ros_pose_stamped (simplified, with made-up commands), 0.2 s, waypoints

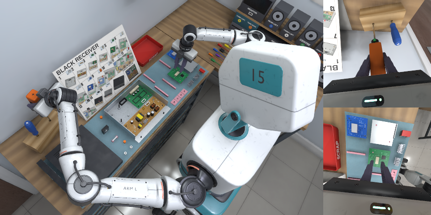R 473 -324 90, 0 0 -100, -100 -5 0, 28. L 718 352 232, 69 21 -70, -29 96 0, 42. Base. Camera 108 455 1109, 23 -44 -87, -75 -65 14
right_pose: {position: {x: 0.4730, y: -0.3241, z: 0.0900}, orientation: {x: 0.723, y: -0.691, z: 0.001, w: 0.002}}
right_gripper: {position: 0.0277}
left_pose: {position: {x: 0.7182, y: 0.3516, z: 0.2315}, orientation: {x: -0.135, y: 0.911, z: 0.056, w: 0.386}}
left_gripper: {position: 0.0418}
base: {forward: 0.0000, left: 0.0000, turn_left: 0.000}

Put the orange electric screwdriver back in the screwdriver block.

right_pose: {position: {x: 0.4728, y: -0.3242, z: 0.0901}, orientation: {x: 0.723, y: -0.691, z: 0.001, w: 0.002}}
left_pose: {position: {x: 0.7172, y: 0.3514, z: 0.2215}, orientation: {x: -0.135, y: 0.911, z: 0.056, w: 0.386}}
left_gripper: {position: 0.0318}
base: {forward: -0.0001, left: 0.0000, turn_left: 0.000}
